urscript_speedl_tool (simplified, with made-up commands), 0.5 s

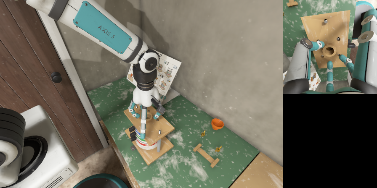R -1 437 374, 0 100 1, -89 0 45, 60, tips 0 -38 147, 110 -36 132, 22 31 146, -22 31 146, -109 -36 132. Base. Camera 645, -4 66 75, 100 6 0

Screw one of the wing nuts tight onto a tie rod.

speedl(in_tool([-0.008, -0.025, -0.006, 0.00, 0.00, 0.07]), a=5)
rq_move(181)
set_thumb([0.000, 0.018, 0.001])
set_index([0.000, 0.000, 0.000])
set_middle([-0.010, -0.013, 0.001])
set_ring([0.008, -0.013, 0.000])
set_little([-0.003, 0.000, -0.003])
set_base([0.000, 0.000, 0.000])
